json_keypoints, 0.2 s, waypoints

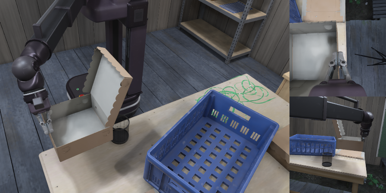R 552 909 231, -2 57 -82, 100 3 0, 0. Camera 576 1440 821, -43 -61 -67, -85 51 8
{"arm": {"points": [553.9, 840.3, 330.1, 541.7, 908.3, 231.4, 561.9, 908.8, 231.3]}}

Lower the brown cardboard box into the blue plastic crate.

{"arm": {"points": [554.0, 842.6, 356.9, 541.8, 909.0, 257.1, 561.8, 909.5, 257.0]}}
